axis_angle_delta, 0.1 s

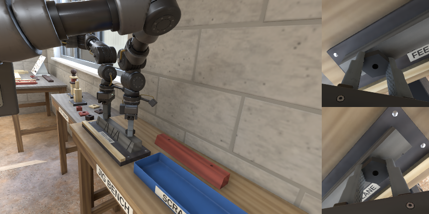R 475 -181 79, 0 0 -100, -53 -85 0, 34. L 469 38 79, 0 0 -100, -66 -75 0, 34. Camera 130 -748 392, 63 72 -29, 77 -63 9

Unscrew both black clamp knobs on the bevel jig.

right position: 0.0 0.0 0.0; rotation: 0.30 0.22 -0.93 0.1; gripper: 0.0
left position: 0.0 0.0 0.0; rotation: -0.07 0.34 0.94 0.1; gripper: 2.4
